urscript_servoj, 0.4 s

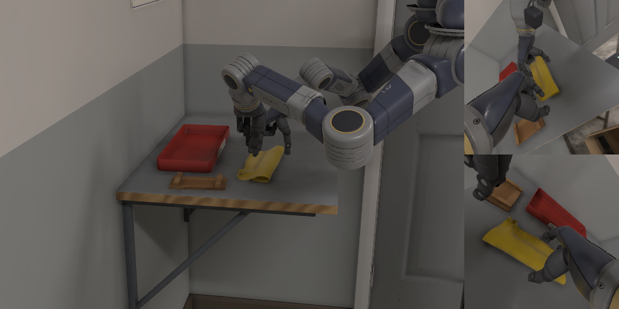R joints 30 48 -80 106 16 -91 62, 483 -65 900, 0 0 -100, 100 -4 0, 84, tips 15 -1 124, 24 97 126, 6 98 125, -10 41 66, -21 39 60. L joints 38 67 -71 80 94 -83 -56, 495 103 956, 0 0 -100, 4 100 0, 12, tips 15 -28 124, 15 -66 126, 6 -43 74, -10 -40 66, -21 -39 60. Torso joints 588. Base. Camera 309 1471 1417, 17 -93 -33, -98 -18 0
servoj([0.5235, 0.8394, -1.3979, 1.8417, 0.2793, -1.5929, 1.0824]) # right
rq_move(32) # right
set_thumb([0.015, -0.001, 0.124]) # right
set_index([0.024, 0.097, 0.126]) # right
set_middle([0.006, 0.098, 0.125]) # right
set_ring([-0.010, 0.041, 0.066]) # right
set_little([-0.021, 0.039, 0.060]) # right
servoj([0.6677, 1.1737, -1.2326, 1.3948, 1.6461, -1.4444, -0.9803]) # left
rq_move(223) # left
set_thumb([0.015, -0.028, 0.124]) # left
set_index([0.015, -0.066, 0.126]) # left
set_middle([0.006, -0.043, 0.074]) # left
set_ring([-0.010, -0.040, 0.066]) # left
set_little([-0.021, -0.039, 0.060]) # left
set_torso([0.588])
set_base([0.000, 0.000, 0.0000])

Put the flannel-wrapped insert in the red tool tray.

servoj([0.5521, 0.8083, -1.4542, 1.8152, 0.2454, -1.5387, 1.0970]) # right
rq_move(81) # right
set_thumb([0.015, 0.011, 0.124]) # right
set_index([0.024, 0.088, 0.126]) # right
set_middle([0.006, 0.089, 0.125]) # right
set_index([0.015, -0.066, 0.125]) # left
set_base([0.000, 0.000, 0.0002])
